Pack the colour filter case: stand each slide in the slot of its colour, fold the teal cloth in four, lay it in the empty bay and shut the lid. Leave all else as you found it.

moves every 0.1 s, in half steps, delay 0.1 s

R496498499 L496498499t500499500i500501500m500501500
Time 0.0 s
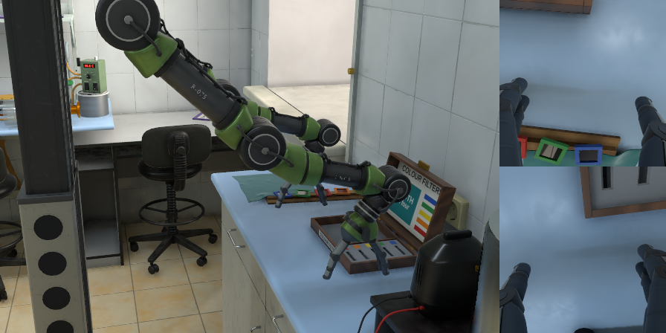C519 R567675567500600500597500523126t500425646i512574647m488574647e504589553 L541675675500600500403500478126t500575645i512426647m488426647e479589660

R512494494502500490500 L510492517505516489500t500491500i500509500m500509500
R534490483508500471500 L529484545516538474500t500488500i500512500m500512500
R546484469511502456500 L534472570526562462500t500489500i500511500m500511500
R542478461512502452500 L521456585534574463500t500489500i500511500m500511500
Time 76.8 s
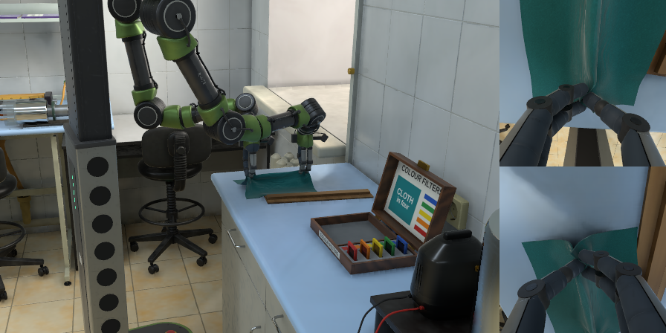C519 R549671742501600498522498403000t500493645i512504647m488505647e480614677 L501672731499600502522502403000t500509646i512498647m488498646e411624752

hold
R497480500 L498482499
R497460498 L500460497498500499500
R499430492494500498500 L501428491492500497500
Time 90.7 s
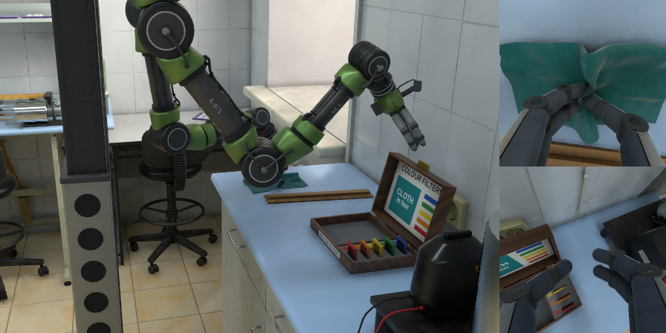C519 R601599589553580473487476404025t500478645i512520647m488520647e506608577 L522679741499600500597501525000t500508646i512496647m488496647e437624683

L498450499
L498464499
hold
hold
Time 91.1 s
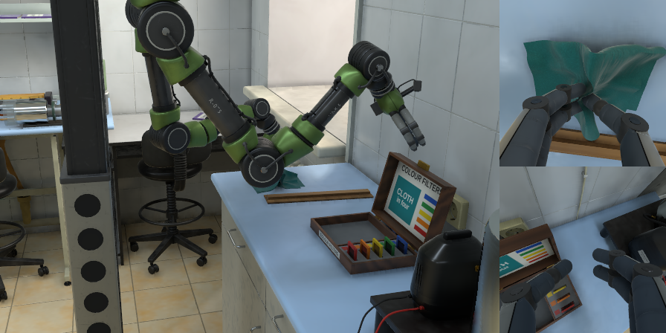C519 R601598589553580473487476404025t500478645i512520647m488520647e506608577 L522671741499600500597501525000t500508646i512496647m488496647e438624684

hold
hold
hold
L497498500
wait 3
L498478499
L498454499
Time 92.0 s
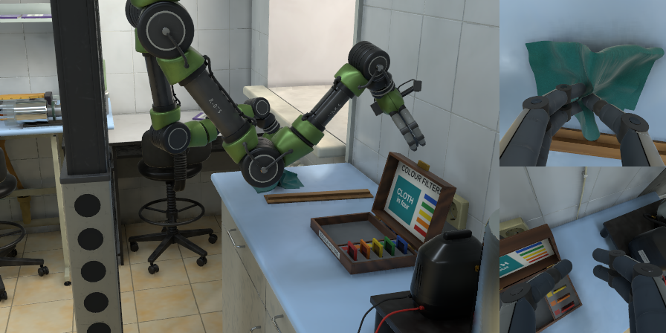C519 R601598589553580473487476404025t500478645i512520647m488520647e506608577 L522671741498600500597502525000t500508646i512496647m488496647e438624684

L502420494500504503500
L508396486499508504500
L523392460500522507500
L537406433499536509500
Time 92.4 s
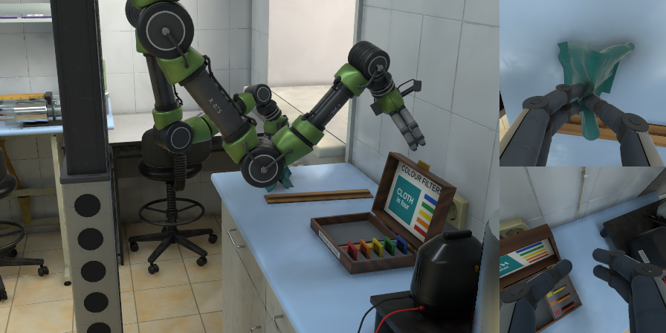C519 R601598589553580473487476404025t500478645i512520647m488520647e506608577 L523657739497600500598503522000t500508646i512496647m488496647e440624685

L550426411499550512500
L557442401499556512500
L562456394499560512500
L563466393499560512500
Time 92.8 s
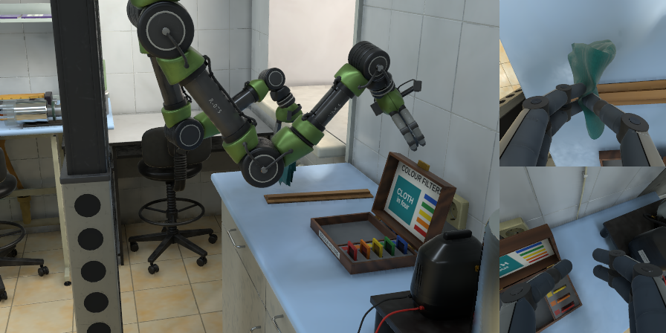C519 R601599589553580473487476404025t500478645i512520647m488520647e506608577 L532644724491600502599509492000t500508646i512496647m488496647e448622688

L563474390502560511500
L563482390503560510500
L563490390503560510500
L563496390503560510500
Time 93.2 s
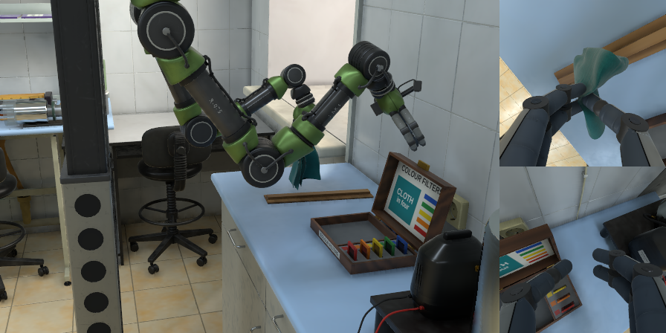C519 R601599589553580473487476404025t500478645i512520647m488520647e506608577 L544640705485599508589517457000t500508646i512496647m488496647e459619687

L563500390504562508500
L561502392505562506500
L560504390505562506500
L560504390507560505500
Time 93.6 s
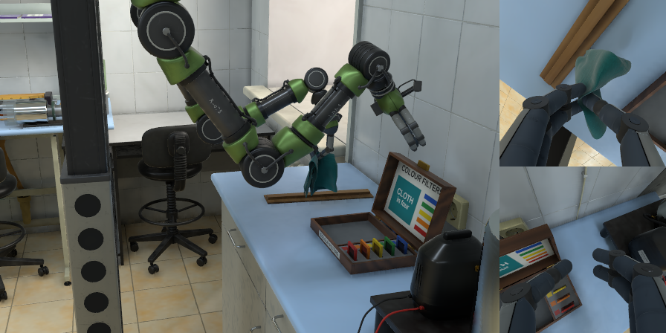C519 R601599589553580473487476404025t500478645i512520647m488520647e506608577 L555640686485597518565523428000t500508646i512496647m488496647e471615682

L560506390507560505500
L556508395508558503500
L545508419506546502500
L529508445503530500500
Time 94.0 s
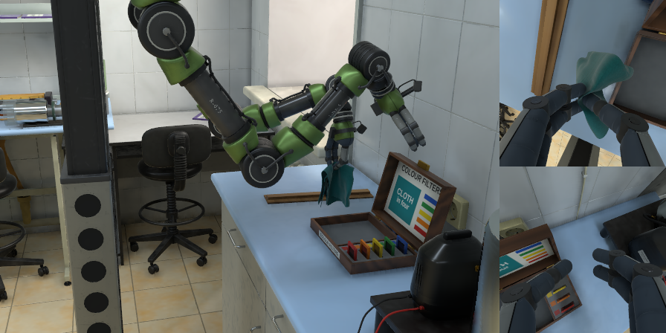C519 R601599589553580473487476404025t500478645i512520647m488520647e506608577 L566642667490596527534529411000t500508645i512496647m488496647e482608674

L513504475500516500500
hold
L497500500
hold
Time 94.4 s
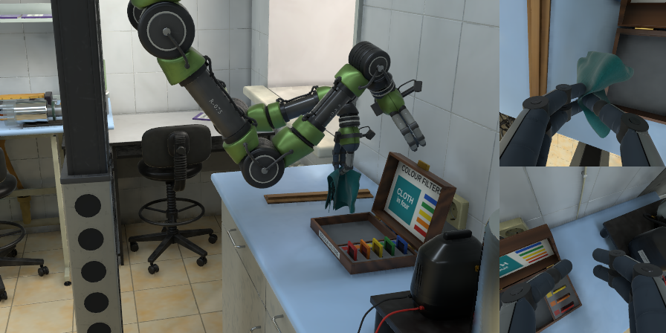C519 R601599589553580473487476404025t500478645i512520647m488520647e506608577 L569643662492595529525530408000t500508645i512496647m488496647e486606671

hold
hold
hold
hold
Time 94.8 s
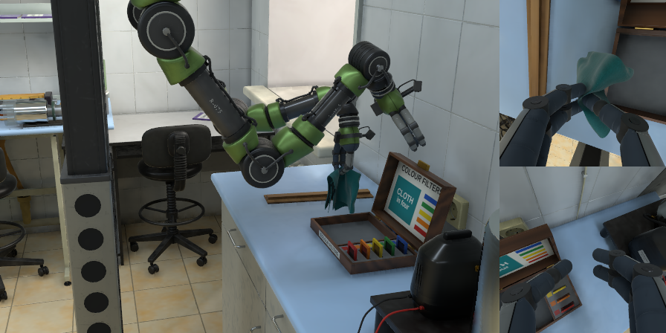C519 R601599589553580473487476404025t500478645i512520647m488520647e506608577 L569643662492595529525530408000t500508645i512496647m488496647e485606671

L503516478
L511536454
L515554437
L515562433
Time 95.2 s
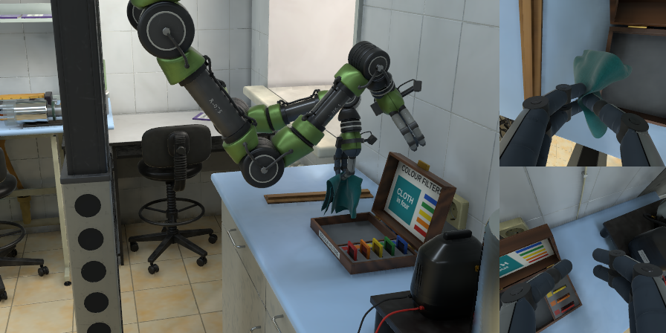C519 R601598589553580473487476404025t500478645i512520647m488520647e506608577 L571647657492595529525530408000t500508645i512496647m488496647e486605670

L517568431495500497500
L517572431489500495500
L518570429479500492500
L517570431471500492500
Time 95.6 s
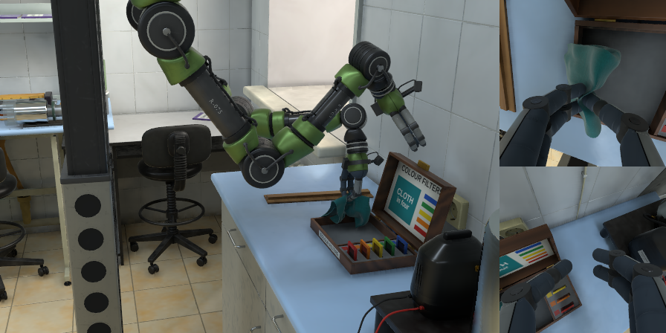C519 R601599588553580473487476404025t500478645i512520647m488520647e506608577 L574659645493596525525526407000t500508645i512496647m488496647e488603665

L514568432467500491500
L514566434468500490500
L514558442474500492500
L511548449480500493500
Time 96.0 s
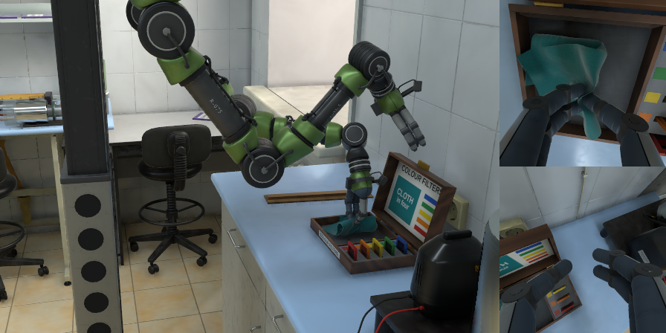C519 R601599589553580473487476404025t500478645i512520647m488520647e506608577 L578672632498600508526508404000t500508645i512496647m488496647e490601664

L508536461
L504524473492500497500
L500514486497500498500
L499504494
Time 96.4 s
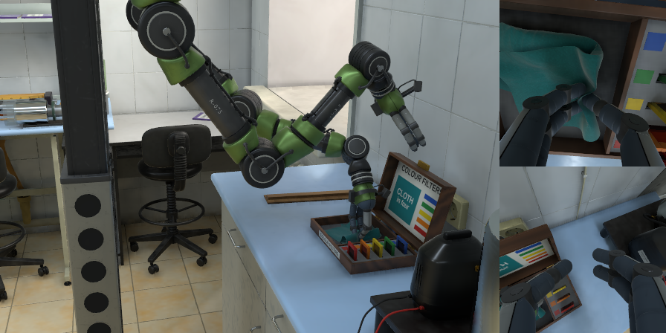C519 R601599589553580473487476404025t500478645i512520647m488520647e506608577 L580678625500600501526501403000t500508645i512495647m488496647e494597662

hold
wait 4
L495498504
hold
hold
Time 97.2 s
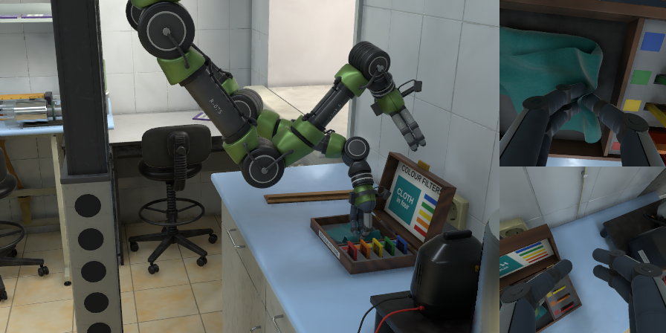C519 R601599589553580473487476404025t500478645i512520647m488520647e506608577 L580679625500600500526500403000t500508645i512495647m488496647e494596661

hold
L496496502
Lt500488493i500508495m500509494
L496496502t500501498i500496499m500496498
Lt500510500i500488500m500487499
